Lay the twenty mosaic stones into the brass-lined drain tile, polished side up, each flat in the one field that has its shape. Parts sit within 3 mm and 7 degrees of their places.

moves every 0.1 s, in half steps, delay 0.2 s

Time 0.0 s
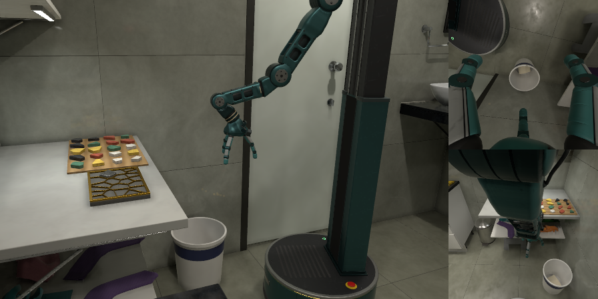C517 R510617622500600500400500495148t500416653i573542653m427542653e553533631

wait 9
R500500498
R501500488498492502500t500506500i495497500m505497500
R499500474496482506500t500512500i490494500m510494500
R503500454491468510500i490494500m510494500
R504498434487456511500t500509500i491495500m509495500
R513496413485440515500t500506500i491495500m509495500
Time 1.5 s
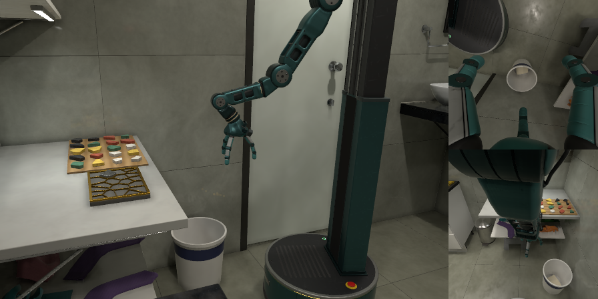C517 R510617620498600498401498489140t500422653i568539653m432539653e554534630

R524494399483428517500t500505500i491495500m509495500
R536490394483420515500t500505500i491495500m509495500
R546486396483418515500t500507500i491495500m509495500
R559484403483418513500t500508500i490495500m510494500
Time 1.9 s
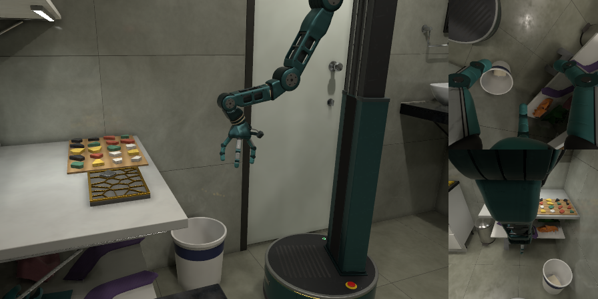C517 R513616601491599485415485450116t500432653i556533653m444533653e562537624

R569482408485416511500t500508500i490494500m510494500
R577480416487414511500t500508500i490494500m510494500
R584478427489412511500t500508500i490494495m510494495
R591476439491412512500t500508499i490494490m510494490
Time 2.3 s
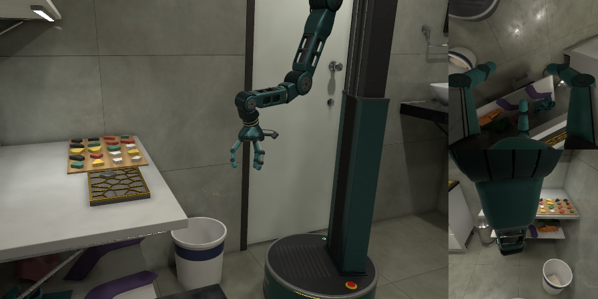C517 R525613579496595470462471412093t500441653i546526653m455526653e573540620

R597474449493412510500t500508499i490494486m510494486
R598472461495410510500t500511496i490494488m510494488
R598472473497410512500t500512492i495497493m504497493
R595470483497412512500t500511490i496498497m503498497
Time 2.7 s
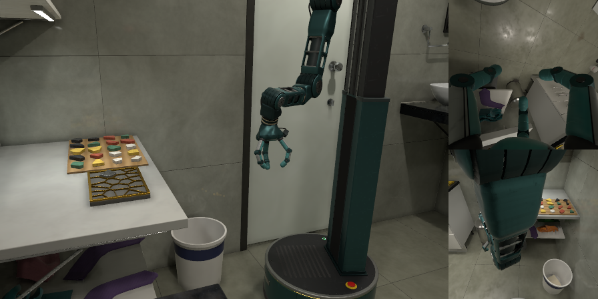C517 R547607564512594467533465413063t500452652i531518642m469518642e586544622

R592468495499414514500t500512488i497498499m503498499
R588466505503412516500t500511494i496498498m504498498
R581466512505412518500t500510499i487493493m513492493
R573464518505414518500t500496502i499500500m501500500
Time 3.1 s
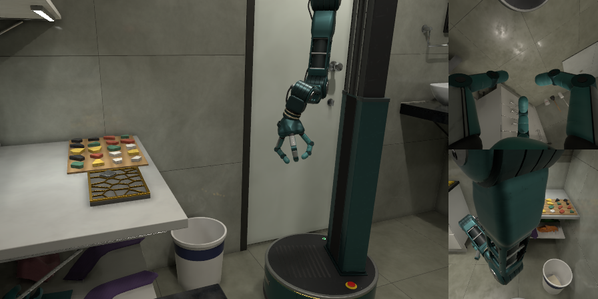C517 R566601561520595476579470446047t500465642i526515637m474515637e592545627

R565462526505418520500t500498497
R551462527505426520500t500498496
R541464526505434520500t500503496
R529468520503448516500t500504498i493496496m507496496
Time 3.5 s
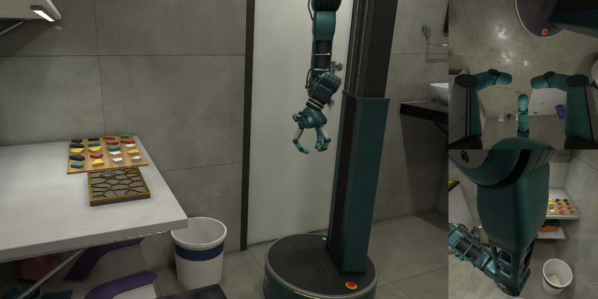C517 R582593565515599492599485504037t500469640i521512635m479512635e596546635

R519474515503460514500t500510495i484491490m516491490
R511482513501472510500t500500501i502501501m499501501
R508490508502482506500t500498501
R504496504502492502500
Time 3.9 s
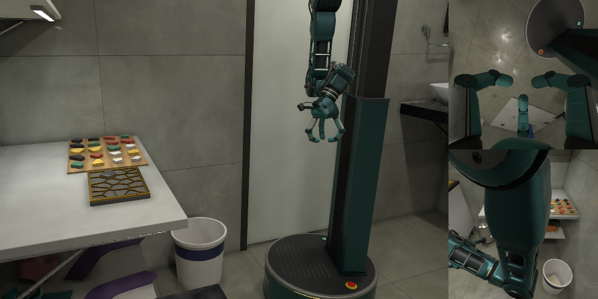C517 R588586570503600499590498544028t500474635i518510633m482510633e596546642

Rt500498501i505503502
Rm498501500
hold
hold
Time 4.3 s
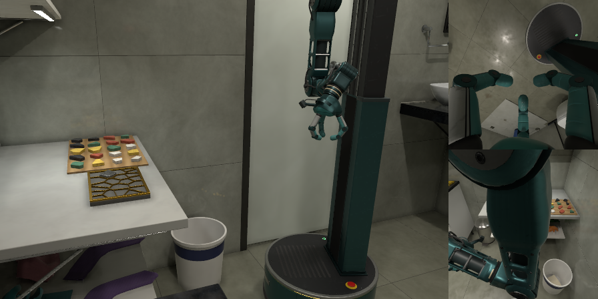C517 R589584571500600500586500551039t500472636i524514637m476514637e596546643

B503500505
B507500513
B513500523
B518501532
B524501541
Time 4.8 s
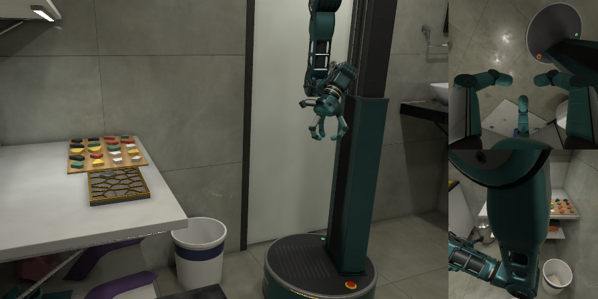C517 R589584571500600500585500552040t500472637i524514637m476514636e594546643

R498500498 B528501548
B532502555
B536502563
R500500500500498500500 B540502567
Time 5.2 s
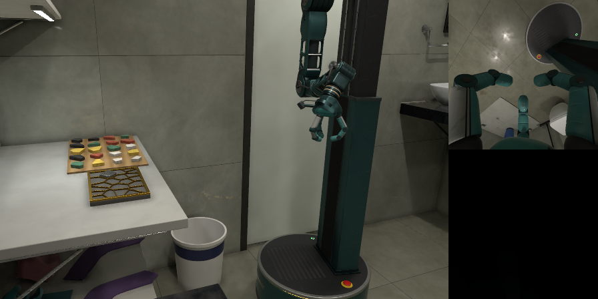C517 R587584567500600500579500562040t500472637i524514637m476514636e585546639

B542503573
B544503578
B546503579
B548504580
